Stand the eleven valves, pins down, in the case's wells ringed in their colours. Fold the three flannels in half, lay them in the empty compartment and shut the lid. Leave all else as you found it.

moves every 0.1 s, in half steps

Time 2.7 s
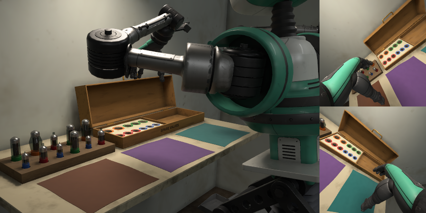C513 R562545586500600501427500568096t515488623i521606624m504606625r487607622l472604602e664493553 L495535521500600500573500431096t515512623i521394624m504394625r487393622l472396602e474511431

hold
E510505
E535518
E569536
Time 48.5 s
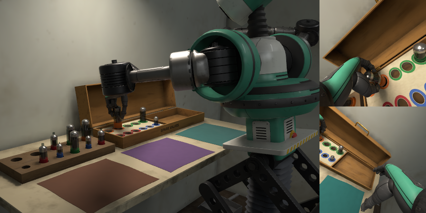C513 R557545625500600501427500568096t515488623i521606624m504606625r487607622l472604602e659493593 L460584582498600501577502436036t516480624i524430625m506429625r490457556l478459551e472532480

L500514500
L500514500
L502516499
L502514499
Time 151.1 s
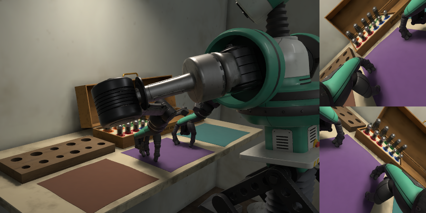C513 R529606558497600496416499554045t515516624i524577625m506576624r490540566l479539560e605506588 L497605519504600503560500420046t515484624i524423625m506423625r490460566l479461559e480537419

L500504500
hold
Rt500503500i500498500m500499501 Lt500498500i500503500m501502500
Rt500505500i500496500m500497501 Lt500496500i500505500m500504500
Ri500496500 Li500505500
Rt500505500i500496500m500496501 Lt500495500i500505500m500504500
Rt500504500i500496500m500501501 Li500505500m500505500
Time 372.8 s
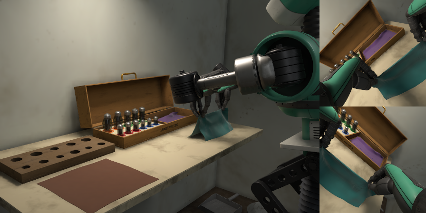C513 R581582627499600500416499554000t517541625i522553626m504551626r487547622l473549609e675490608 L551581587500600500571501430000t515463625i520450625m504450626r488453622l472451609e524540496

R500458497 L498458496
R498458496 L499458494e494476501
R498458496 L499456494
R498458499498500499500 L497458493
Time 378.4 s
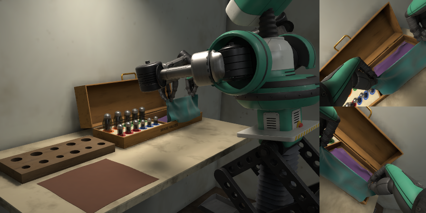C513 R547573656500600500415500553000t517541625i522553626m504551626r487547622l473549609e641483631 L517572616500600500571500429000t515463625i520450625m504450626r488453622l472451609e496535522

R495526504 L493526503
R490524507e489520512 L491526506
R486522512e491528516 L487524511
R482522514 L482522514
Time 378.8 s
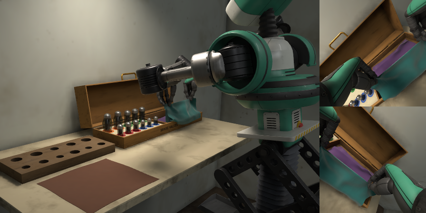C513 R545578658501600500416500554000t517541625i522553626m504551626r487547622l473549609e638487634 L514577618500600500571500430000t515463625i520450625m504450626r488453622l472451609e497537521

R481520516 L480520515
R480520515499500502500 L479522512
R480518515e483524510 L481520513
R480520515e484532513 L480520515
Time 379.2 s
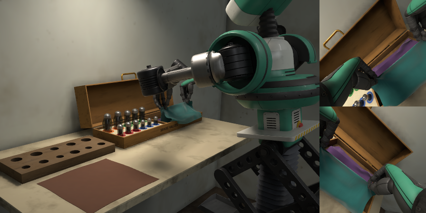C513 R540582661500600500416500554000t517541625i522553626m504551626r487547622l473549609e634490635 L510582621500600500571500430000t515463625i520450625m504450626r488453622l472451609e498538522

R481520516e483526510 L481520516
R481518516 L481518516
R480520515 L481520513
R478520514 L478520514
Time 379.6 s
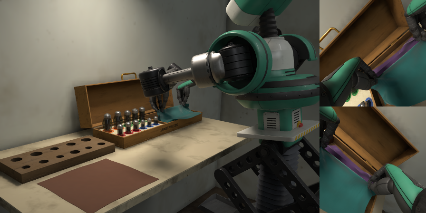C513 R536587665500600500416500554000t517541625i522553626m504551626r487547622l473549609e629495637 L506586624500600500571500430000t515463625i520450625m504450626r488453622l472451609e499540524

R480520515 L480520515
R481520516 L481520516
R481520516 L482520514e505498511
R480518515 L481520513
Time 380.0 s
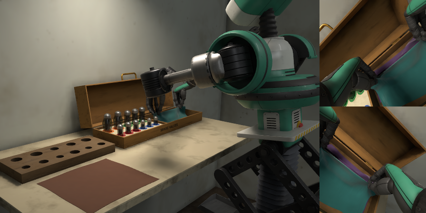C513 R532591668500600500416500554000t517541625i522553626m504551626r487547622l473549609e623498637 L502591628500600500571500430000t515463625i520450625m504450626r488453622l472451609e500540526

R480518515 L480518515
R482516514 L484518513
R487514511 L486514510
R493506507 L492508504499500502500
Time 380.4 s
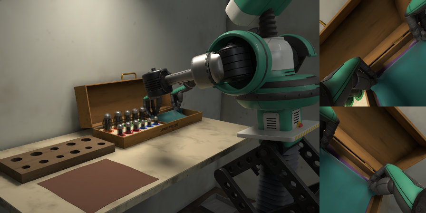C513 R529595670500600500416500554000t517541625i522553626m504551626r487547622l473549609e618502637 L498594630500600500571500430000t515463625i520450625m504450626r488453622l472451609e502541527

hold
R500498500
L500498500
hold
Rt500516494i498490496m500497498r500502500l499502500 Lt502482493i500507497m500503498r500497500l499498501
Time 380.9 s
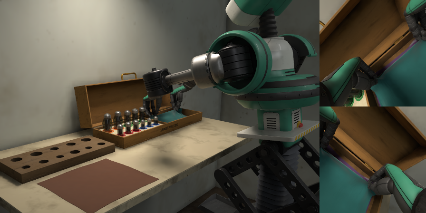C513 R529595671500600500416500554000t517541625i522553626m504551626r487547622l473549609e618502637 L498594630500600500571500430000t515463625i520450625m504450626r488453622l472451609e502541528

Rt499502498i499501499m500506500r500507500l498510501 Lt501494497i501496500m500494499r500494499l498492501
Rt499488499i499512500m500515500r499517500l499517501 Lt501508499i501486501m500486500r500484500l499482501
Rt499484500i499514500m501512500r500518500l500518500 Lt500511500i500483501m500488500r500482500l502485500
Rt499484500i499513499m500512500l501511499 Lt500513500i500484499m500488500r500487500l502489499
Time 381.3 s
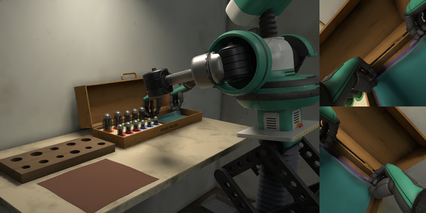C513 R529595671500600500416500554015t516533624i521563626m504563625r487562622l471565610e618502637 L498594630500600500571500430015t515468624i521440627m504438625r488439622l471435610e502541528

Rt499492500i500505499m500506500r501507500l501506499 Lt500507500i500492499r500492500l501494499
Lm500496500
hold
hold
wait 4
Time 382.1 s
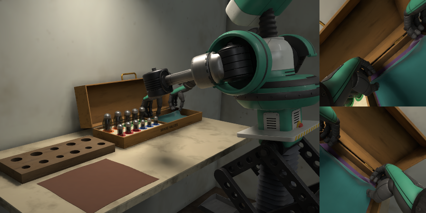C513 R529595671500600500416500554029t515525624i521568625m504568625r488569622l472571609e618502637 L498594630500600500571500430029t515475624i521432626m504432625r488431622l472430609e502541528

hold
R500498500 L500496500
R500494500 L500494500
R503488500 L501488498
R504480498 L502480497
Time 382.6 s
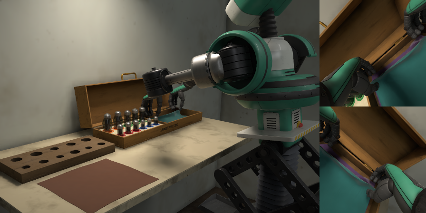C513 R529593671500600500416500554029t515525624i521568625m504568625r488569622l472571609e619501637 L498593630500600500571500430029t515475624i521432626m504432625r488431622l472430609e502541528

R506468495 L506466495
R510456490 L511456491
R520450485 L520450485
R531446478 L528446478
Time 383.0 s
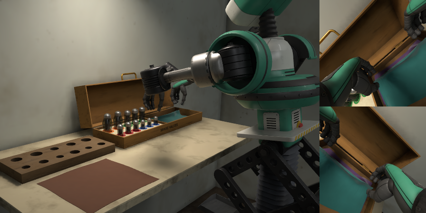C513 R532584668500600500416500554029t515525624i521568625m504568625r488569622l472571609e624497637 L501584628499600500571500430029t515475624i521432626m504432625r488431622l472430609e500538527

R538446471 L537446472e484478484
R546450464 L544448465501500498500
R552458461 L551456460
R555464458 L555464458
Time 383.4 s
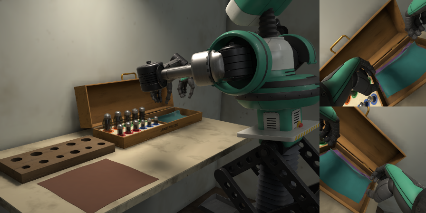C513 R541574661499600500416499554029t515525624i521568625m504568625r488569622l472571609e636490635 L511573620500600501571501430029t515475624i521432626m504432625r488431622l472430609e497535523

R552474458 L552474461
R546482464 L544482465
R533490474 L533490474
R522496483 L522496483e498494499
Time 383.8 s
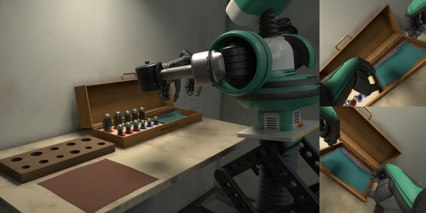C513 R550571654499600500416499554029t515525624i521568625m504568625r488569622l472571609e648489634 L519570614500600501571501429029t515475624i521432626m504432625r488431622l472430609e496535521

R511498491 L511498491
hold
hold
hold
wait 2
